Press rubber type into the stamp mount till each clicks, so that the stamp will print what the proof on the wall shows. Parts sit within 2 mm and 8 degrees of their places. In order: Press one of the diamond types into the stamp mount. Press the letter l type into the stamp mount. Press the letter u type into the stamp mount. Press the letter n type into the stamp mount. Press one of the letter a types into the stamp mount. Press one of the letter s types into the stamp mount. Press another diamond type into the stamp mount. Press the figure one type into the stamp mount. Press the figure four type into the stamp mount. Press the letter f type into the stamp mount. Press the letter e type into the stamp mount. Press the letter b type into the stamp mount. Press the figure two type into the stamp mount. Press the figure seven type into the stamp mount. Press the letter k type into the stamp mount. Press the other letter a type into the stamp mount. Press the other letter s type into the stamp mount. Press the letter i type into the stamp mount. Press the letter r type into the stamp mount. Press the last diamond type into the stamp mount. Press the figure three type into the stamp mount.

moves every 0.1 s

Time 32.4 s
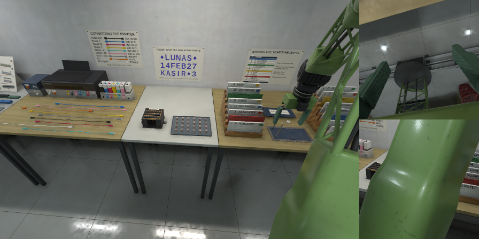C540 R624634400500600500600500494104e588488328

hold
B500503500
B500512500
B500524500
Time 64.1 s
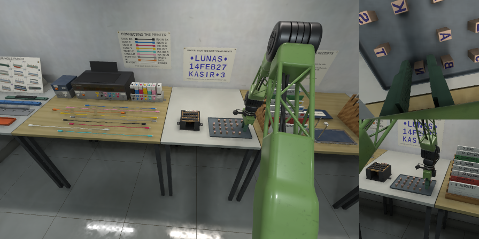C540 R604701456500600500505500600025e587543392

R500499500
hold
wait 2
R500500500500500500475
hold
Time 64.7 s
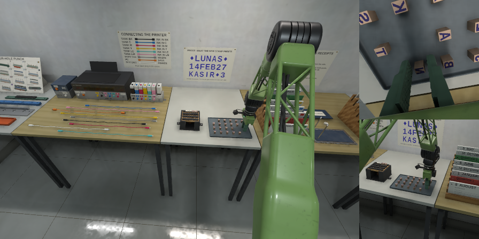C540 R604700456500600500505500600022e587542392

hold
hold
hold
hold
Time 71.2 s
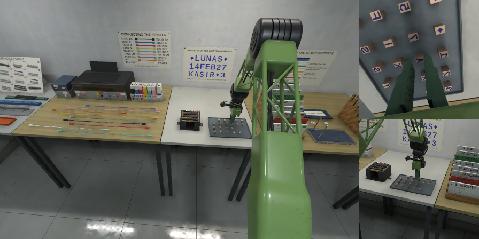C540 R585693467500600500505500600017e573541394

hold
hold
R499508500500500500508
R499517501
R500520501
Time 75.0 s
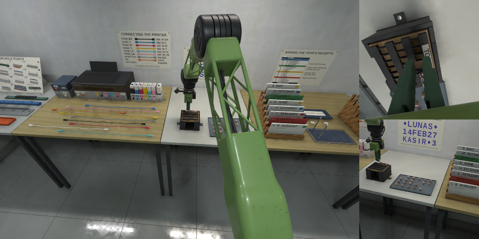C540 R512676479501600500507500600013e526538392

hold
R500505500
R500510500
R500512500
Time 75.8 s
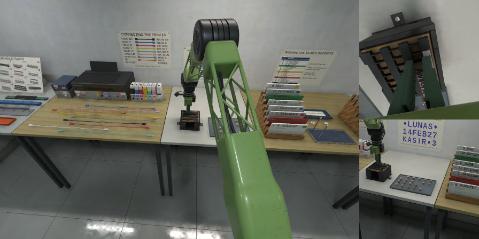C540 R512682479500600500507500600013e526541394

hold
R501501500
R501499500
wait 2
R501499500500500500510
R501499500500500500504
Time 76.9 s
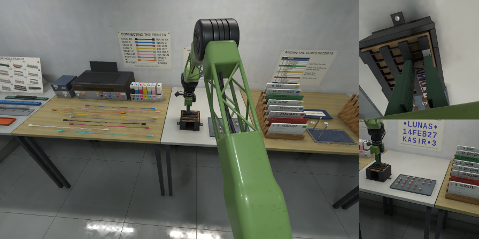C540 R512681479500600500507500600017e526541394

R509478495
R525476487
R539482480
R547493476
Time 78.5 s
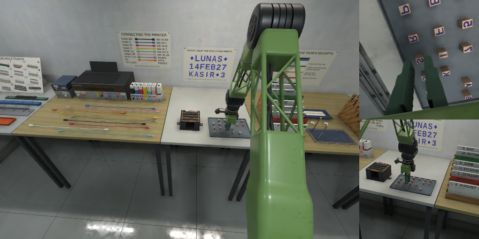C540 R574693448500600500505500600017e566531387

hold
R500500500
hold
hold
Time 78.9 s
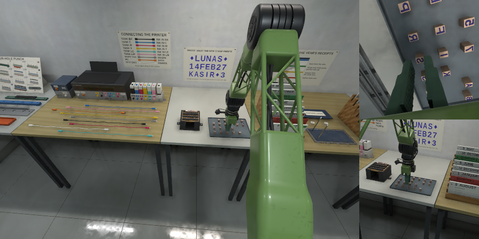C540 R574693448500600500505500600017e566531388

R500508501500501500508
R500517501
R500520501
R500514500
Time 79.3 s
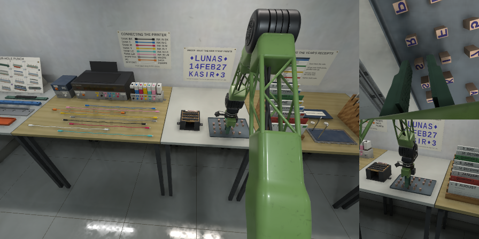C540 R574698448500600500506500600025e567535390

R500507500
hold
hold
hold
R500500500500500500475
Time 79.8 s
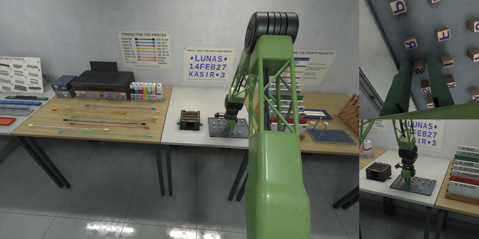C540 R574700448500600500506500600025e567536392

hold
hold
hold
hold
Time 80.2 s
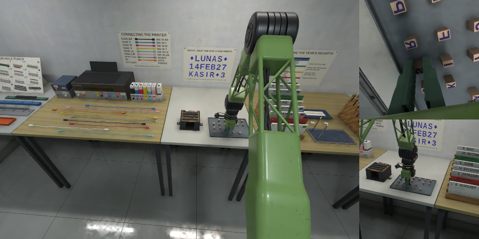C540 R574700448500600500506500600013e567536392

hold
R500499500
R500492500
R498482501
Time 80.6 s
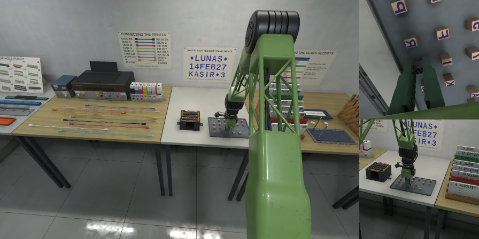C540 R574698448500600500506500600013e567535391

R490471505
R479464510
R468465515
R461470519
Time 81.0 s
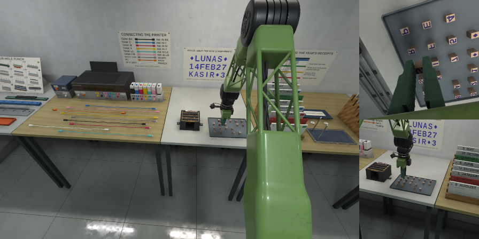C540 R564684453501600500506500600013e560528385

R457477521
R455479522
R454482522
R453484523
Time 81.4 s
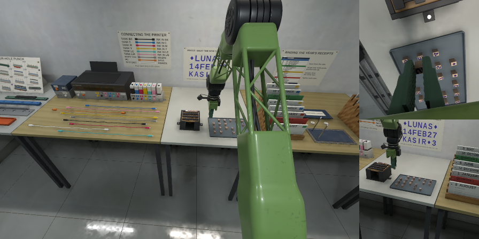C540 R547676461501600500506500600013e548526384

R453486523
R453488523
R452492523500501500500
R452496524
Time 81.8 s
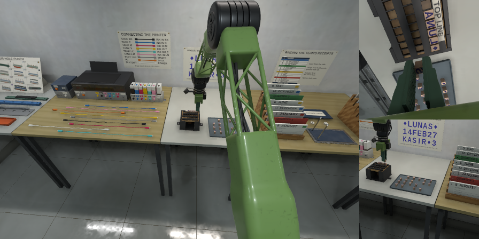C540 R524671471501600500507500600013e535529386

R453501523
R458506520
R471513514
R486514507
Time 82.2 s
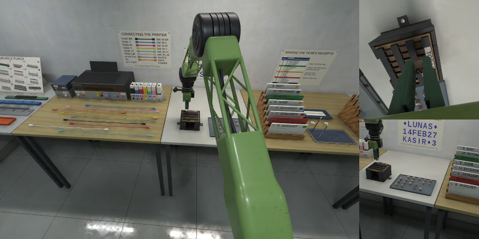C540 R509674479501600500507500600013e525537391

R496509502
hold
hold
hold
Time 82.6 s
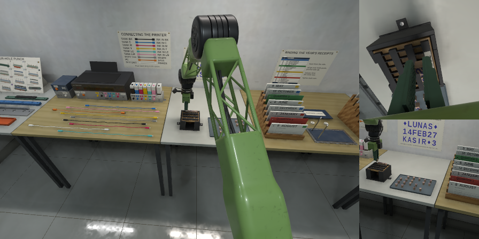C540 R508676479501600500507500600013e524538392

R500505500
R499509500
R499512501
R500512500
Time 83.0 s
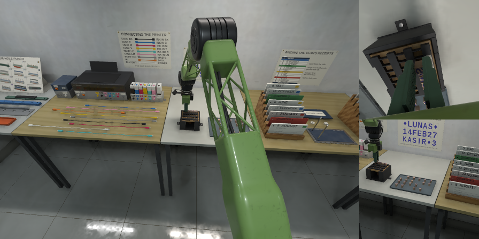C540 R508679479501600500507500600013e524540393

R500511500
R500510500
R500506500
hold
R500501500
R500499500
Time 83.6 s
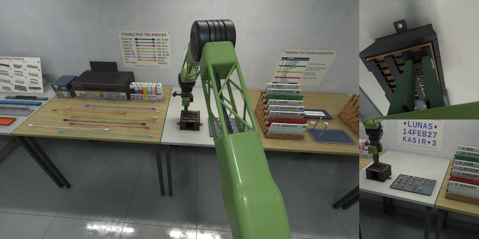C540 R508682479501600500507500600013e524542394

hold
hold
hold
R500499500500500500510
R500499500500500500504
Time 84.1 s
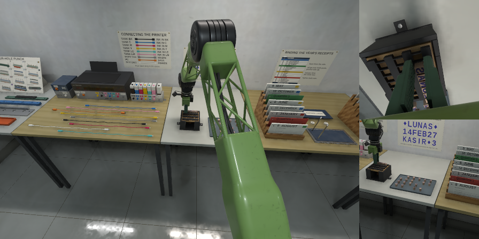C540 R508682479501600500507500600020e524542394

R500498500
R500492500
R502484500
R512475500
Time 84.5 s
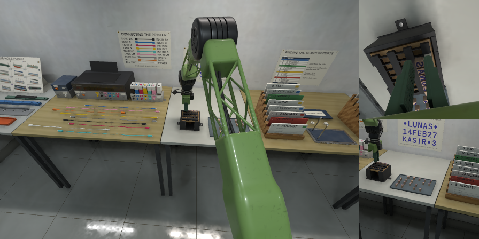C540 R509677479501600500507500600017e524540393

R524472500
R538481499
R547495499500499500500
R551508499
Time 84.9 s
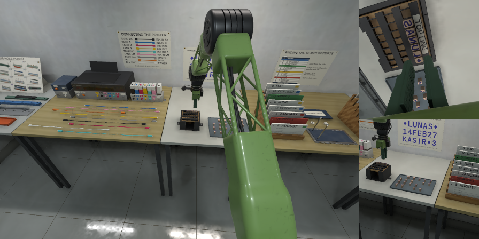C540 R526671479501600500506500600017e533534390

R551512498
R550516498
R549519500500500500500
R547522499
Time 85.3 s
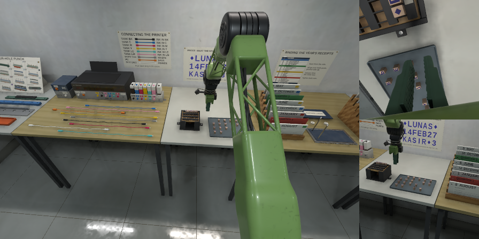C540 R547678479500600500506500600017e546536393

R546525499
R542527499500499500500
R536527499
R524524499
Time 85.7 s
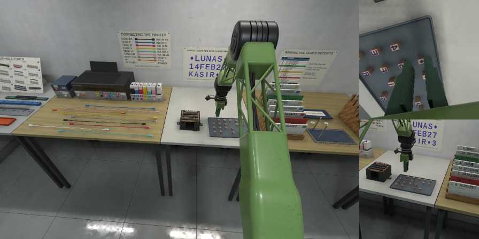C540 R563690478500600500505500600017e558543397

R513518499
R505509500
hold
hold
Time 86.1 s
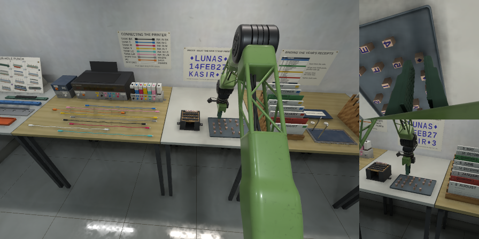C540 R566693478500600500505500600017e560546399

hold
R499509500500500500508
R499517500
R499519500
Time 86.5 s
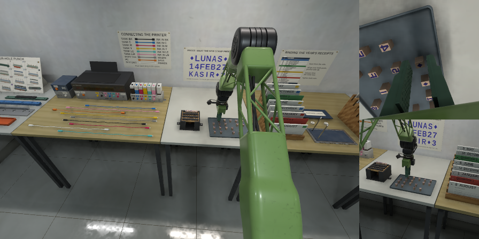C540 R565698478500600500505500600025e560548400

R500514500
R500508500
hold
hold
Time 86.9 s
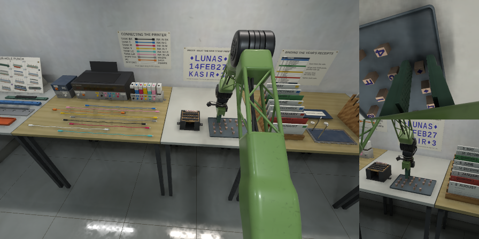C540 R565701478500600500505500600025e560551402

hold
R500500500500500500475
R500500500
hold
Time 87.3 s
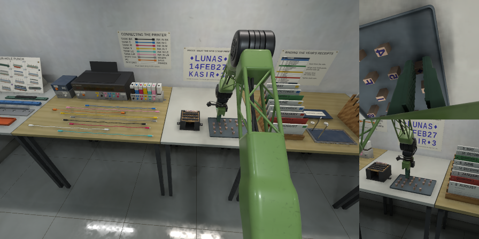C540 R565700478500600500505500600013e560551402

hold
hold
hold
R500499500
R500491500
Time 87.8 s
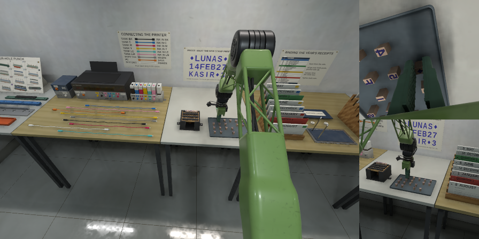C540 R565700478500600500505500600013e560550402

R499481500
R493466500
R484457501
R472456501
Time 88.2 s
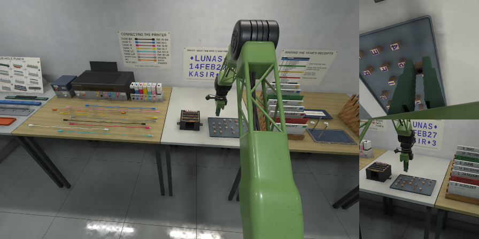C540 R562688478500600500505500600013e558542397

R462464501
R454473501
R450477501500501500500
R448483501
